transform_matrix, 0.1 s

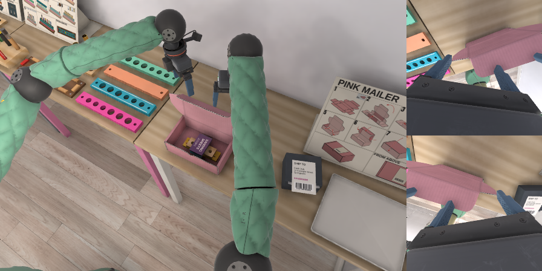R 941 -115 259, -8 10 -99, 65 -75 -12, 99. L 910 66 257, -4 -11 -99, -36 -93 12, 98. Base. Camera 502 -427 959, 36 37 -86, 64 -76 -7
right matrix: 0.758 0.647 -0.077 0.941 0.652 -0.752 0.097 -0.115 0.005 -0.124 -0.992 0.259; gripper: 0.099
left matrix: 0.932 -0.359 -0.045 0.910 -0.362 -0.926 -0.112 0.066 -0.001 0.120 -0.993 0.257; gripper: 0.098
base: 0.000 0.000 0.000

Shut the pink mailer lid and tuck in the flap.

right matrix: 0.758 0.647 -0.076 0.942 0.652 -0.752 0.097 -0.115 0.006 -0.123 -0.992 0.250
left matrix: 0.932 -0.359 -0.044 0.910 -0.362 -0.926 -0.112 0.065 -0.001 0.120 -0.993 0.249
